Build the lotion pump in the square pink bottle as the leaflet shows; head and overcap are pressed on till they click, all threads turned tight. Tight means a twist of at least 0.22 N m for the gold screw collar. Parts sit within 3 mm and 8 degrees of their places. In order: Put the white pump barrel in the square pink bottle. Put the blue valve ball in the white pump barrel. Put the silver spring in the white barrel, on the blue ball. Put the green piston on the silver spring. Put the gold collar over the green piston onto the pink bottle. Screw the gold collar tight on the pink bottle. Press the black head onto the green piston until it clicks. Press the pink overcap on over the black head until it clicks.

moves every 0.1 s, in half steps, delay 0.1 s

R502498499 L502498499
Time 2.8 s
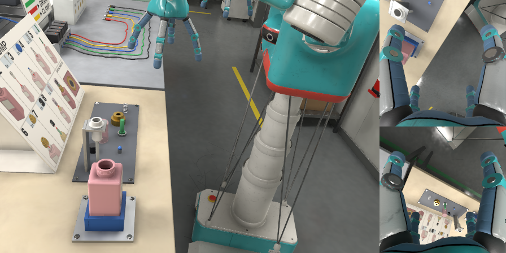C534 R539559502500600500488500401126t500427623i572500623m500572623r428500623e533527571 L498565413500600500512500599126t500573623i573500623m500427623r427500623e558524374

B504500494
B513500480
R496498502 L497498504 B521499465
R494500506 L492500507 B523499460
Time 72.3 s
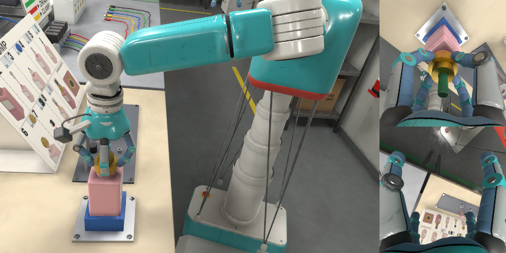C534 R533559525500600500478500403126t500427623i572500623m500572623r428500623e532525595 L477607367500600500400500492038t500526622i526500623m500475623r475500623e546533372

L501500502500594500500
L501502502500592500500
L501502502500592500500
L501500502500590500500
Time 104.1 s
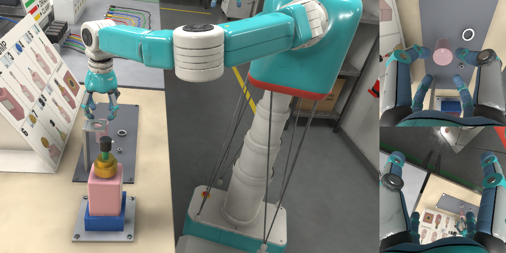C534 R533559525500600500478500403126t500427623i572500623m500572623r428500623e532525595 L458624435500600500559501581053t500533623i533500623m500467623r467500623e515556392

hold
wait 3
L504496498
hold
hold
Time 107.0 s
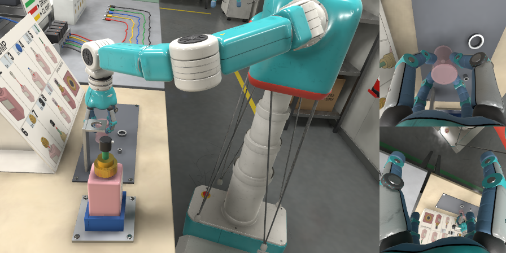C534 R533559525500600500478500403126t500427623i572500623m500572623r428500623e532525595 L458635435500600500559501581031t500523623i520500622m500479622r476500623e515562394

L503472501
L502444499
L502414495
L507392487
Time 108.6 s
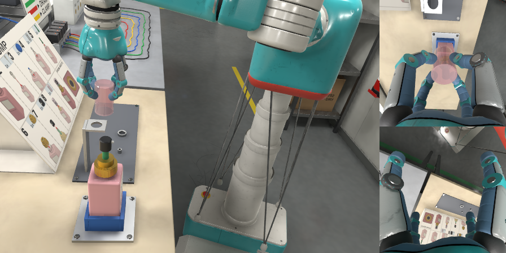C534 R533559525500600499478499403126t500427623i572500623m500572623r428500623e532525595 L473577382500600500559500581031t500523623i520500622m500479622r476500622e545529373

L518496433i481501491m498521490r522501489
L509520470i481501491m498521490r522501489
L504518491i481501491m498521490r522501489
Li481501491m498521490r522501489
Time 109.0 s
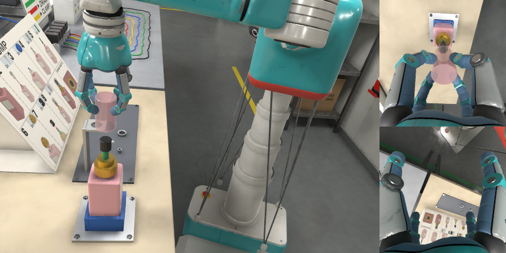C534 R533559525500600500478500403126t500427623i572500623m500572623r428500623e532525595 L477575367500600500559500581031t500523623i520500622m500479622r476500622e549528372

Li481501490m498521490r522501489
Li481501490m498521490r522501489
Li481501491m498521490r522501489
Li481501491m498521490r522501489
L501498502i481502491m498520490r522502489
L499500503i481502491m498520490r522502489
Li481502491m498520490r522502489
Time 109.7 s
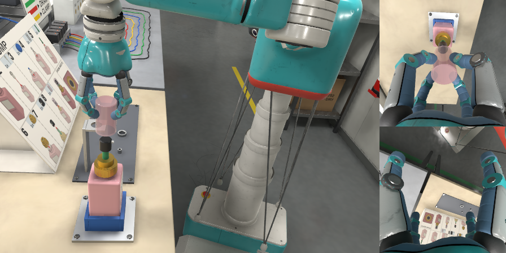C534 R533559525500600500478500403126t500427623i572500623m500572623r428500623e532525595 L477576367500600500559500581031t500523623i520500622m500479622r476500622e550528372

Li481502491m498520490r522502489
L502496499i481502491m498520490r522502489
Li481502491m498520490r522502489
L502508499t500481490i477502487m498525486r527502485
L503532501t500480490i476502487m498526486r528502485
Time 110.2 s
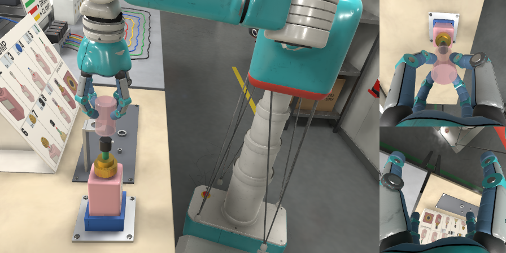C534 R533559525500600500478500403126t500427623i572500623m500572623r428500623e532525595 L477577367500600500559500581031t500523623i521500622m500479622r476500622e549528372

L503550501i475502487m498526486r528502485
L503560501i476502487m497526486r528502485
L502556499i476502487m497526486r528502485
L502546499i476502487m497526486r528502485
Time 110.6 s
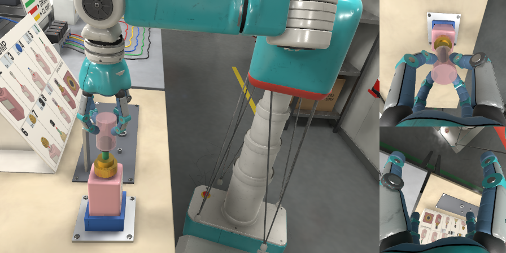C534 R533559525500600500478500403126t500427623i572500623m500572623r428500623e532525595 L477587367500600500558500581030t500522622i520500622m500479622r476500622e550529372

L501534502i476502487m497526486r528502485
L501524502i476502487m497526486r528502485
L502518499i476502487m497526486r528502485
L504518498i476502487m497526486r528502485
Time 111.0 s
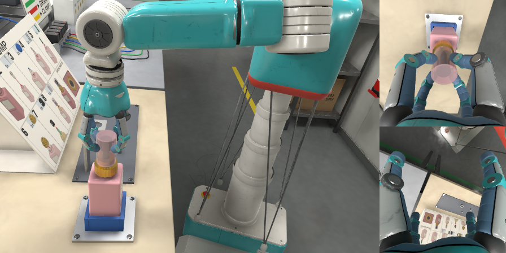C534 R533559525500600500478500403126t500427623i572500623m500572623r428500623e532525595 L477595367500600500559500581030t500522623i520500622m500479622r476500622e549531371

L503520501i476502487m497526486r528502485
L503520501i476502487m497526486r528502485
Li476502487m497526486r528502485
Lt500481490i474500485m500527485r527500486
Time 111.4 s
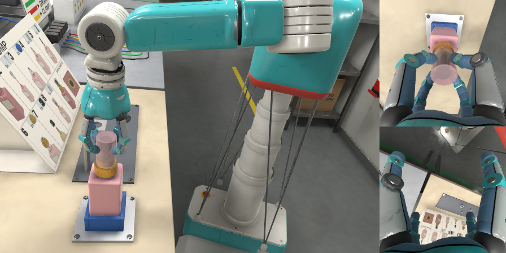C534 R533559525500600499478499403126t500427623i572500623m500572623r428500623e532525595 L477596367499600500558501581030t500522622i520500622m500479622r476500622e549531371

hold
L502522499t500475485i467500477m500534476r535500478
L502526499t500473484i466500476m500535475r536500476
L502530499i466500476m500535475
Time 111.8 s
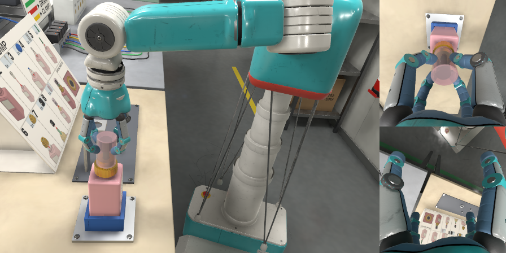C534 R533559525500600499478499403126t500427623i572500623m500572623r428500623e532525595 L477596367499600500558501581030t500523622i520500622m500479622r476500622e549531371

L503532501m500536475
L504534500
hold
hold
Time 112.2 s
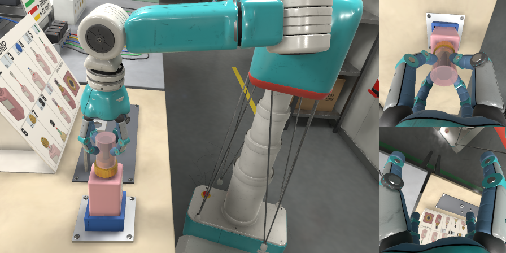C534 R533559526500600499478499403126t500427623i572500623m500572623r428500623e532525595 L477596367498600500558501581030t500522622i520500621m500479622r476500621e549531371

L503516501
L504502500t500479489i473500483m500529483r529500484
L503502501t500493497i490500496m500511496r511500496
Lt500501500i501500500m500499500r500500501
Lt500502500i502500500m500498500r499500500
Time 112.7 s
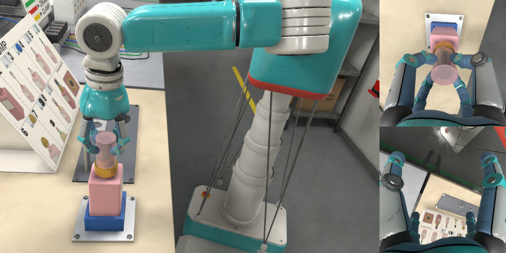C534 R533559525500600500478500403126t500427623i572500623m500572623r428500623e532525595 L477596367500600500558500581030t500523622i520500622m500479622r476500622e549531371

L503502501t500503500i502500500m500498500r498500500
L503502501t500502500
hold
hold
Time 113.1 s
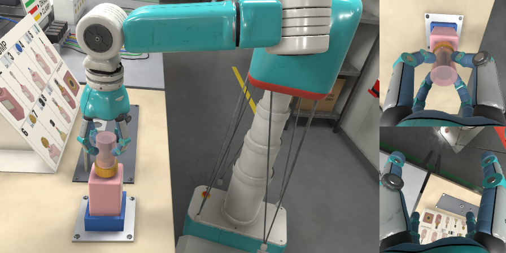C534 R533559525500600500478500403126t500427623i572500623m500572623r428500623e532525595 L477597367500600500559500581037t500526622i523500622m500476622r473500622e549531371

L502494499t500503500i505500500m500495500r496500500
L502476499t500512501i515500501m500483500r487500501
L504454503t500517501i520500501m500479500r483500501
L522434515m500484501r487500501
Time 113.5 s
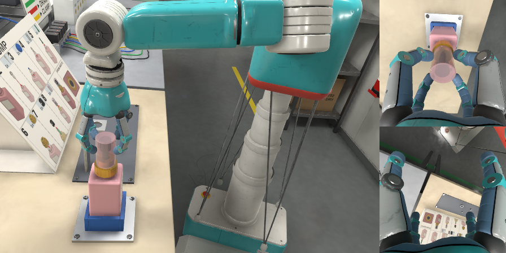C534 R533559525500600500478500403126t500427623i572500623m500572623r428500623e532525595 L477593367500600500559500581051t500533623i530500623m500468623r467500623e549531371

L542422532m500492500r492500500
L558428544i505500500
L562446548m500499500e557464501
L545482532t500501500
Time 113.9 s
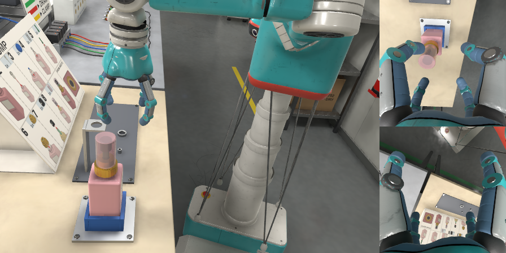C534 R533559525500600500478500403126t500427623i572500623m500572623r428500623e532525595 L487579374499600500559501581074t500543623i543500623m500456623r456500623e558522371

L519514515
L506516503
hold
L502498499
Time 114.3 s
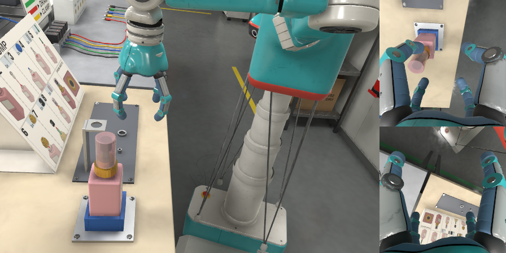C534 R532559525500600500478500403126t500427623i572500623m500572623r428500623e532525595 L491580378500600500558500581075t500544623i544500623m500456623r456500623e563520371

hold
hold
hold
hold
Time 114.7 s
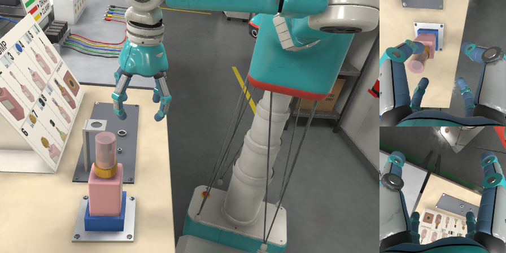C534 R533559525500600500478500403126t500427623i572500623m500572623r428500623e532525595 L491580378500600500559500581075t500544623i544500623m500456623r456500623e563520371

hold
hold
hold
hold
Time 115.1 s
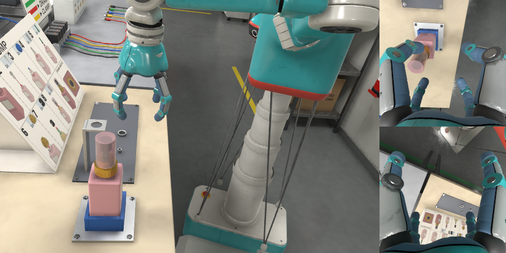C534 R533559525500600500478500403126t500427623i572500623m500572623r428500623e532525595 L491580378500600500559500581075t500544623i544500623m500456623r456500623e563520371

hold
hold
hold
hold
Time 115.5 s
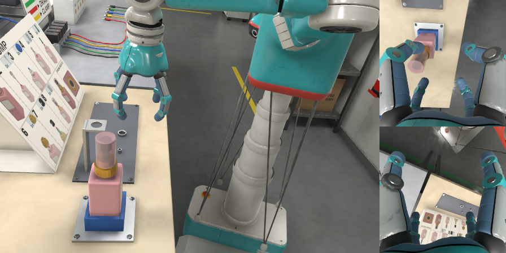C534 R533559525500600500478500403126t500427623i572500623m500572623r428500623e532525595 L491580378500600500559500581075t500544623i544500623m500456623r456500623e563520371

done
